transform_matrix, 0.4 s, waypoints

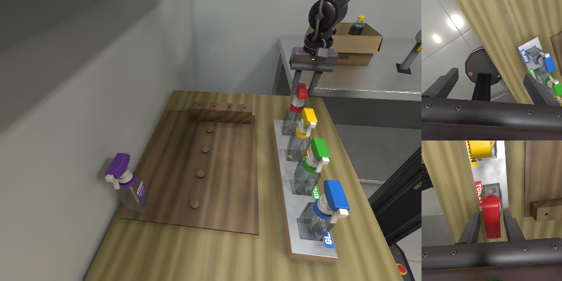R 116 -462 211, 0 0 -100, 54 -84 0, 38. L 441 -50 385, 0 0 -100, 0 -100 0, 110. Base. Camera 723 -284 562, -52 -49 -70, -67 74 -2
right matrix: 0.844 0.537 -0.003 0.116 0.537 -0.844 -0.003 -0.462 -0.004 0.000 -1.000 0.211; gripper: 0.038
left matrix: 1.000 0.000 -0.002 0.441 0.000 -1.000 0.002 -0.050 -0.002 -0.002 -1.000 0.385; gripper: 0.110
base: 0.000 0.000 0.000

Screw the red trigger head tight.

right matrix: 0.844 0.536 -0.003 0.116 0.536 -0.844 -0.001 -0.462 -0.004 -0.001 -1.000 0.211; gripper: 0.000
left matrix: 1.000 0.000 -0.001 0.441 0.000 -1.000 0.001 -0.051 -0.001 -0.001 -1.000 0.385
base: 0.000 0.000 0.001
